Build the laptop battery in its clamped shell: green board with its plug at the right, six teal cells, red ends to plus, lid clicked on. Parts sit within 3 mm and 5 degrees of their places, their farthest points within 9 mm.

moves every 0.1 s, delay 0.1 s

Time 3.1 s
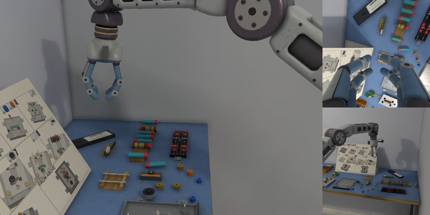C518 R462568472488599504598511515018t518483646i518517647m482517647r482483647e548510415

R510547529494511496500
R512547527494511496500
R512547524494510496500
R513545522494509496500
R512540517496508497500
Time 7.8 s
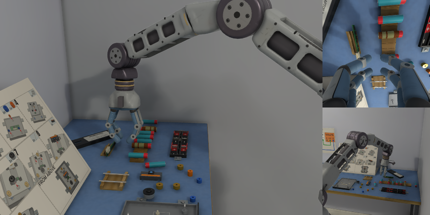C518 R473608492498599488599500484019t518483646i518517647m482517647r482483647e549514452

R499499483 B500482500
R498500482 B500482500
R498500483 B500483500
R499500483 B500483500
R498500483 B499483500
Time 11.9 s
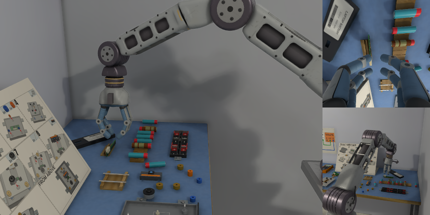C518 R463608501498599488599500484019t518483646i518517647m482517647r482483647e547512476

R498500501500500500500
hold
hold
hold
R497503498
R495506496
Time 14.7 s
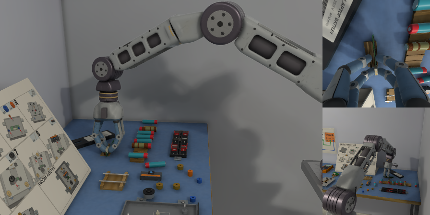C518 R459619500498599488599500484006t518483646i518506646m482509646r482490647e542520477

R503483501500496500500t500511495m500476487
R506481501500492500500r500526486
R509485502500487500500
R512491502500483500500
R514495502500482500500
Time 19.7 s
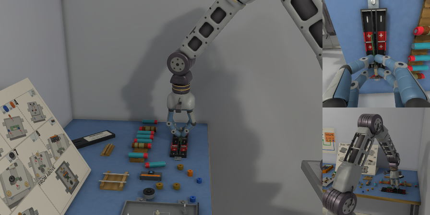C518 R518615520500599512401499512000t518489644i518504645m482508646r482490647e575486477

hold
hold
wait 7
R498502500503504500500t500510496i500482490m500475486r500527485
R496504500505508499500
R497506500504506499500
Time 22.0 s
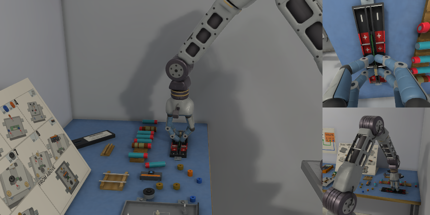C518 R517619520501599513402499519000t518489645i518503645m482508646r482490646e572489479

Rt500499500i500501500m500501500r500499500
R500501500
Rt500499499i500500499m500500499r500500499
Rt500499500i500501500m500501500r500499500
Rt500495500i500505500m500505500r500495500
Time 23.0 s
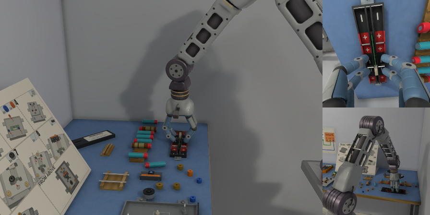C518 R517620520501599513402499519027t518476646i518519646m482522646r482477647e572489479

Rt500478501i500522501m500512500r500489500
Rt500473500i500514500m500512500r500489500
Ri500507500m500508500r500492500
Rt500498500
Rt500507501
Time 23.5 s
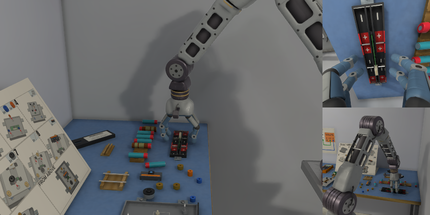C518 R517620520501599513402499519076t519450646i518542647m482540646r482461647e572489479

Rt500509501
Rt500506500
hold
hold
hold
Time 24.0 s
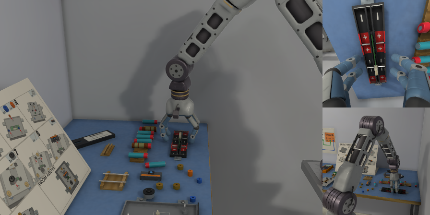C518 R517620520501599513402499519071t519456647i518543647m482542646r482458647e572489479

hold
hold
hold
R500494500
R499488499
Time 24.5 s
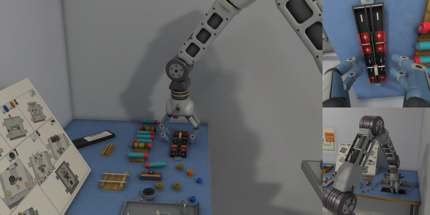C518 R517620520501599513402499519070t519457646i518543647m482542646r482458647e572489479

R496482493501499499500
R492481485503497499500
R486486471507493499500
R480493459510490499500
R478497454511489499500
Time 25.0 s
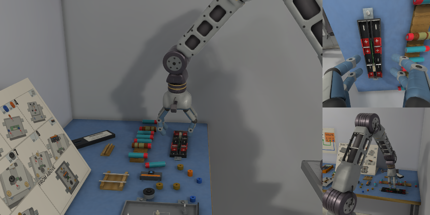C518 R514611513502598518401499514070t519457646i518543647m482542646r482458647e575485472

R478498454512490499500
R478499454512490500500
R478500455511489500500
R482502460509490500500
R485506467507493501500
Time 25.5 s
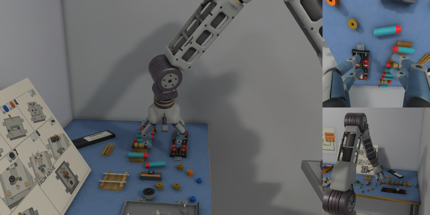C518 R501610489497592539400500493070t519457646i518543647m482542646r482458647e569486454

R490508478505495501500
R494510488503497500500
R498507496
hold
R500500500
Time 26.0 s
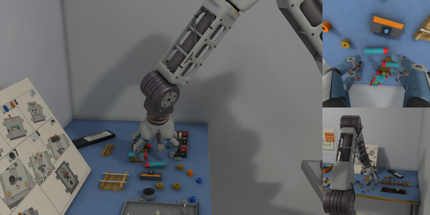C518 R496614478493588546401501485070t519457646i518543647m482542646r482458647e564489447

R500501500
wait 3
R500503500
R499506500
R499509499
R500510499
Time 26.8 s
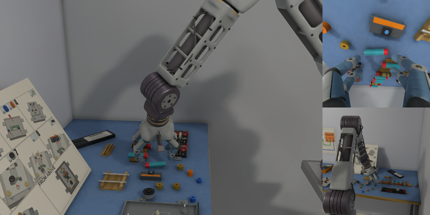C518 R496615478493588546401500485070t519457646i518543647m482542646r482458647e563489447

R500508500500499501500
R500505500
R500502500500500500500
hold
hold
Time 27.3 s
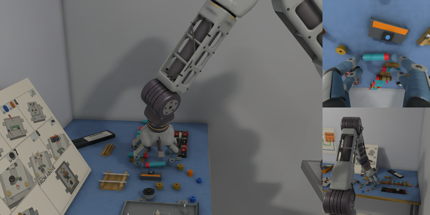C518 R496619478492588546401500484070t519457646i518543647m482542646r482458647e561491447

hold
R500501500t500504500i500496500m500496500r500503500
Rt500505500i500495500m500495500r500505500
Rt500505500i500495500m500495500r500505500
Rt500505500i500495500m500495500r500505500
Rt500503500i500496500m500496500r500504500
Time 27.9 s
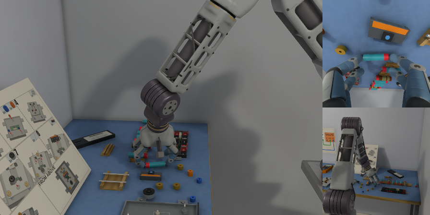C518 R496619478492588546401500484062t519461646i518539647m482538646r482462647e561491447

Rt500511498i500484497m500484497r500516497
R500495500t500519496i500472493m500473493r500527493
R501488501t500520495i500471492m500475492r500525492
R502482504499497500500t500514497i500480495m500493498r500507498
R503480508498493499500t500510498i500486497m500508503r500492503
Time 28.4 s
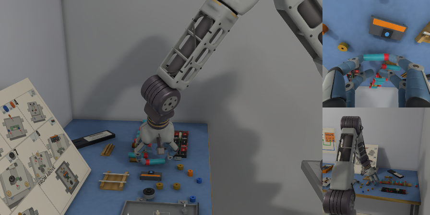C518 R496616478492589546401500484054t519465646i518535646m482511640r482489640e563490447

R504484514497488498500t500506499i500490498m500515505r500485505
R505491518496484498500t500504500i500493499m500514504r500486504
R506496521496482498500t500503500i500495500m500511503r500489503
R507499521496482497500t500502500i500497500m500508502r500492502
R506500520496482497500t500502500i500498500m500506501r500494501
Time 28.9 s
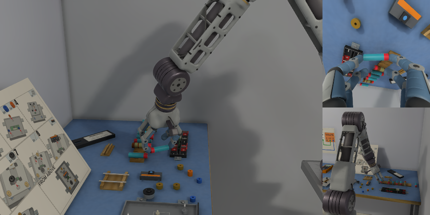C518 R498610486485591538408501461056t519463647i518536646m482527645r482472646e571484453

R506500520497482497500t500501500i500498500m500504500r500496500
R506500520497482496500i500499500m500503500r500497500
R506501519497482496500t500503500i500497500m500500499r500500499
R506501519497482496500t500506499i500492499m500494499r500506499
R506500519497482496500t500508498i500488498m500491498r500509498
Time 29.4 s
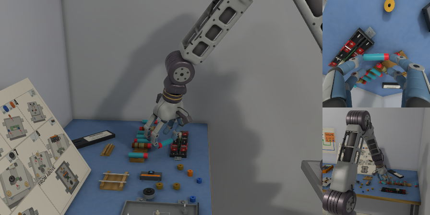C518 R502610497480595525429503430057t519463647i518537647m482533646r482467646e576482462

R506500519498482495500i500489498m500493499r500507499
R506501518498482495500t500508499
R506501518498481495500t500506500i500492499m500501501r500499501
R507500518499481495500t500505500i500493499m500504501r500496501
R507501518500482496500t500504500i500495500m500504501r500496501
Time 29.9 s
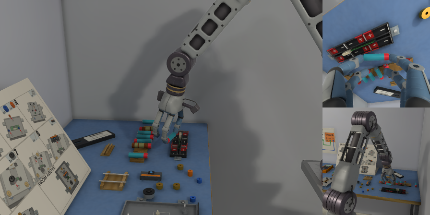C518 R505611506482597515453505412056t519464647i518536646m482526645r482474645e577483469

R507502518500482495500m500504501r500496501
R505503516500484495500t500503500i500496500m500503501
R505504512500487496500r500497500
R504504509500491498500m500502500
R502504506500494499500i500496499
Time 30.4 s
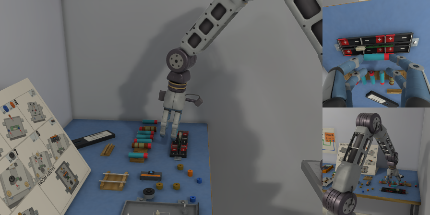C518 R509612515486599509482507402057t519464647i518537647m482531646r482469646e577485475

R501504503500497499500t500502499r500499500
Rm500501500
R500501500
Rt500504500i500495500m500499500r500501500
Rt500506499i500492499m500496499r500504499
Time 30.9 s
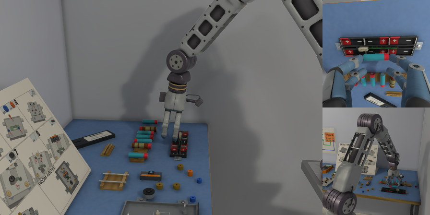C518 R509614517487599508488507401057t519463647i518537646m482532646r482468646e576486477

Rt500507499i500491499m500495499r500505499
Rt500505499i500492499m500497500r500503500
Ri500494499m500501500r500499500
Rt500503500i500495500
Rm500503501r500497501
R500501500i500496500r500497501
R500506501t500503500m500502501
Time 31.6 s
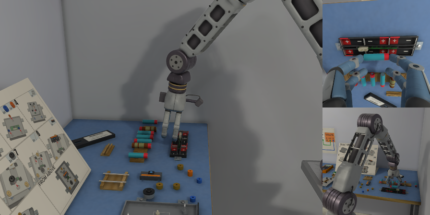C518 R509614517487599508488507401057t519464647i518537647m482530646r482470646e576486477

R500511501
R500511500t500502500m500501500
R500508500i500496500r500499500
R500504500499500500500
R500502499
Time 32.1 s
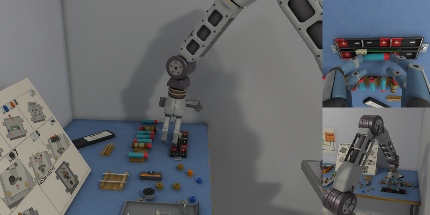C518 R509618517487599508488507401057t519464647i518537647m482532647r482468647e574488478

R500500499499500500500
Ri500497499
hold
hold
R500501501497500500500t500501500i500498500
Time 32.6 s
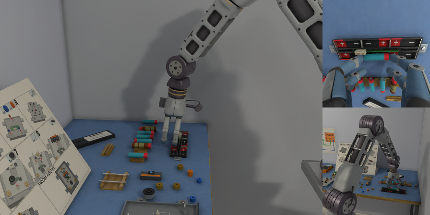C518 R509619516487599507488505401057t519464647i518537647m482532647r482467647e573488478

R500502502495500501500t500499500i500500501
R500502501496500501500m500501500
Rt500499500i500501500r500499500
R500500500t500499500m500502500r500498500
Rt500498500i500502500m500502500r500497500
R500499500t500495500i500505500m500506500r500494500
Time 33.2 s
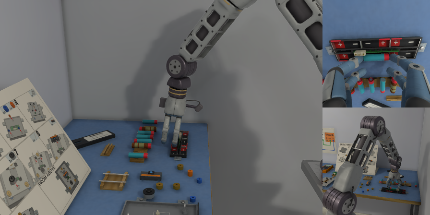C518 R509619517486599502488500401060t519463647i518539647m482533647r482467647e573489480

R500497500t500495500i500505500m500509500r500492500
R500493500r500493500
R500489501501500500500i500501500
R501488505506499499500
R501490510511499498500i500499499
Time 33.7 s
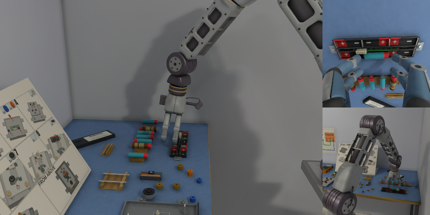C518 R509616517486599503488501401070t519457647i518543647m482542647r482458647e575488479

R501495518509500499500
R502500525
R503503520
R501505509
R500509503
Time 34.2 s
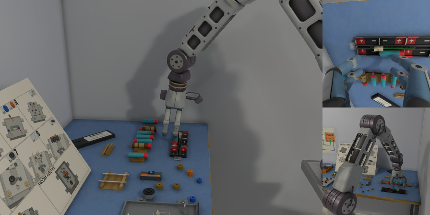C518 R510614526487598513489512401069t519457647i518542646m482543647r482458647e576487480

R500512501
R499514500
R499516500i500501502
R499516501
Ri500502505
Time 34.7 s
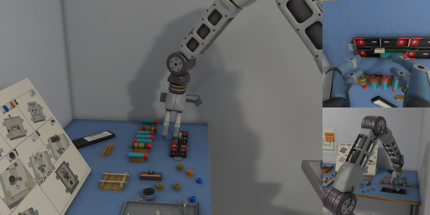C518 R510617527488599512489510401068t519457647i518541643m482543647r482458647e574489482

Ri500503506
hold
R500512502i500504507
R501504501
R501495500i500505506
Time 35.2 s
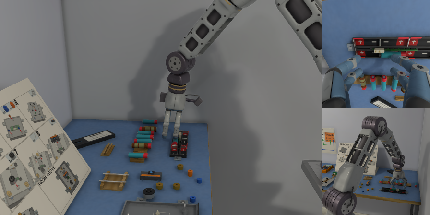C518 R510617527488599509490508401068t519457647i518541644m482543647r482458647e574489483

R499491498504503502500i500506504
R496488496503506502500i500505501
R493490492502511503500i500498498
R490494489501515504500i500497496
R489497487500517504500i500497497
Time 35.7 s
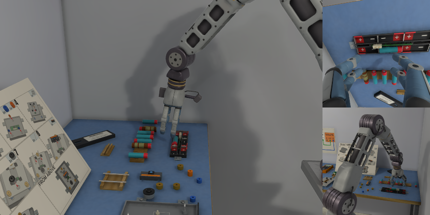C518 R509612526487598513483511402073t519457647i518546650m482543647r482458647e576487479

R489498486500518504500
R489499486500518504500
R489499486501518504500
R489500486501518504500
R489500486501518505500
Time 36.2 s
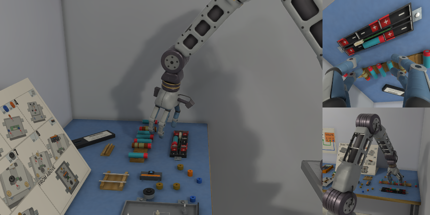C518 R502611518485597519448509415069t519457647i518543647m482543647r482458647e574486474

R489500486502518504500
R489500486502519504500
R489500485502519504500
R489499485502518504500
R489499485502518504500
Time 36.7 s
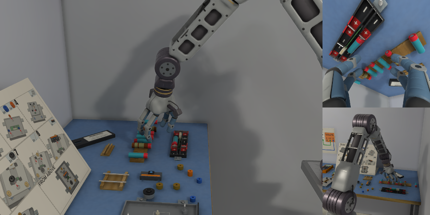C518 R496610510485595528422506438069t519457647i518543647m482543647r482458647e570487468

R489500485503518503500
R490500484503518503500
R490500484503519503500
R489499484503519503500
R489501484504518502500
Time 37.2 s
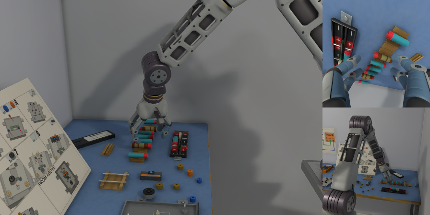C518 R491610502491592537405503468069t519457647i518543647m482543647r482458647e565489462

R489501484504518502500
R489501484504518502500
R490502485503516502500
R492504487503513501500
R495505491502509500500
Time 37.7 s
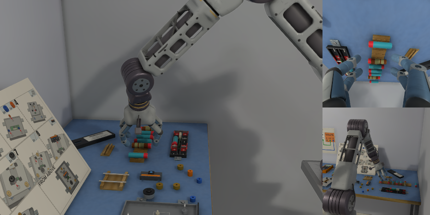C518 R485610494501589545400501501069t519457647i518543647m482543647r482458647e557495455

R496505495501506500500
R498503497
R500502499
R500501500
hold
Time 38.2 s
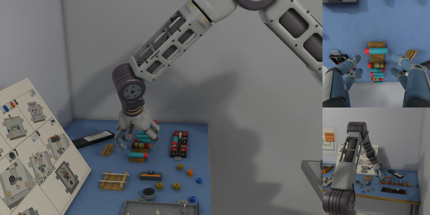C518 R483612491505588546401500511069t519457647i518543647m482543647r482458647e554498454

hold
hold
R500504500
R499507500
R499509500501499500500
R499509500
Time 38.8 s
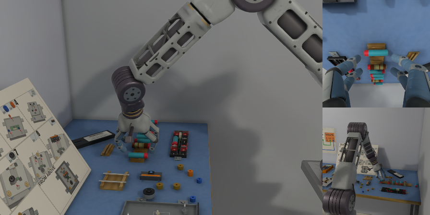C518 R483615491505588546401500511069t519457647i518543647m482543647r482458647e553499454

R500508500
R500505500
hold
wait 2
R500501500t500503500i500497500m500497500r500504500
Rt500505500i500495500m500495500r500505500
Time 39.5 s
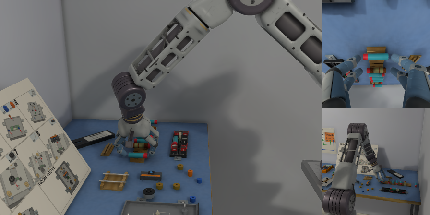C518 R483617491505588547401500510069t519457647i518543647m482543647r482458647e551501454

R500501500r500505500
Rt500505500i500495500m500495500r500505500
Rt500503499i500496499m500496499r500504499
R500499500t500511497i500484497m500485497r500515497
R500495500t500518496i500474494m500475494r500525494
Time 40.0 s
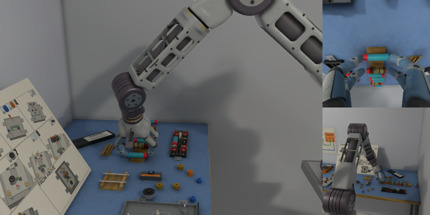C518 R483618491505588547401500510058t519463647i518537647m482536647r482464646e551501454

R500489500t500518496i500474494m500478495
R502485501499496500500t500513498i500481496m500493499r500507499
R505483503498492500500t500509499i500487498m500507503r500493503
R508487504497488499500t500506499i500491499m500513504r500487504
R509493505496484498500t500504499i500494499m500513503r500487503
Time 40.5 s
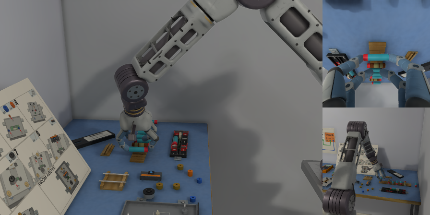C518 R484612492502589546400500504055t519464646i518535646m482517643r482483643e555497454

R509497506496482498500t500503499i500496499m500510501r500490501
R510499506496483498500t500502500i500497500m500507501r500493501
R510500505496483498500i500498500m500505501r500495501
R509500506497483498500t500502500m500504501r500496501
R509500505497482497500t500503500i500496499m500501500r500499500
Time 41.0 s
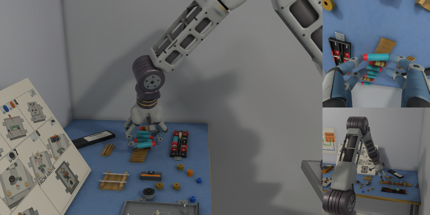C518 R489610494492592538404503473057t519463647i518537647m482532646r482469646e563490457

R510500505497482497500t500504499i500494499m500498499r500502499
R510499505497483497500t500506499i500492499m500495499r500505499
R509501505497483497500
R509501504497483496500t500507500i500491499m500496500r500504500
R510500504498483496500t500505500i500493499m500499500r500501500
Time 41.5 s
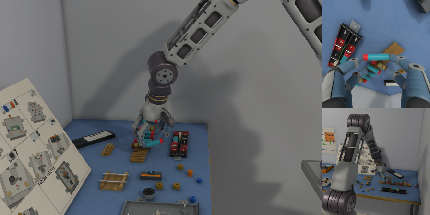C518 R493610496486594530417505445056t519464646i518536646m482530646r482470646e569486461

R510500504498482496500i500494499m500502500r500498500
R510500504498482496500t500503500i500495500m500503501r500497501
R509500504498482496500i500496500m500504501r500496501
R510501503499482496500
R510501503499483496500t500502499i500496500m500502500r500498500
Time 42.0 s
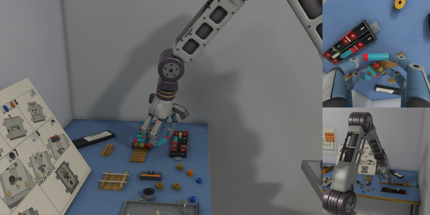C518 R499610498484597521443508419057t519464647i518537647m482531646r482469646e573484464

R510501503499483496500m500502500r500498500
R510501503500482495500i500497500
R510502503500483495500t500503500i500496500
R509503502500485496500t500505499i500492498m500496499r500504499
R508503502501487497500t500507499i500490498m500494499r500506499
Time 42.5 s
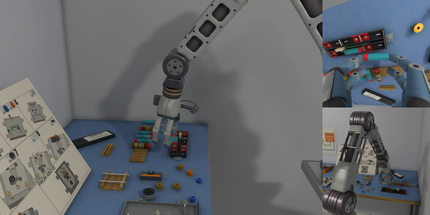C518 R505611500486598515473511404057t519464647i518537647m482533647r482467646e575483466

R506504502501490498500t500506499m500495499r500505499
R504505501500494499500t500505499i500493499m500499500r500501500
Rt500504500i500495500m500502501r500498501
R500501500i500496500m500503501r500497501
Rt500503500m500503501r500497501
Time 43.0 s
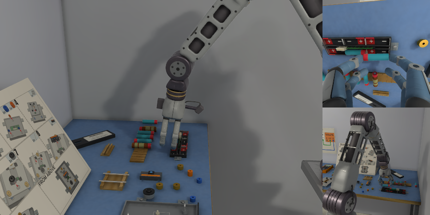C518 R507613500487598513488512401056t519464647i518536647m482529646r482471646e576483467

Rm500503500r500497500
Rt500502500i500496500
Rr500498500
Rm500501500
Ri500497499m500501500
Ri500496499
Rt500503499m500499500r500501500
R500501500t500504499i500494499r500502499
R500504500500499500500m500498499
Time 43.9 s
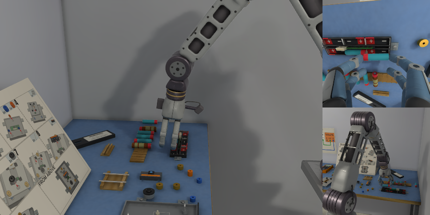C518 R507614500487598513488512401057t519464647i518537647m482533647r482467647e576483467

R500508500r500502500
R500509500m500499500
R500507499i500495499r500500501
R500504499t500503500i500496500m500501501r500499501
R500502499r500498500
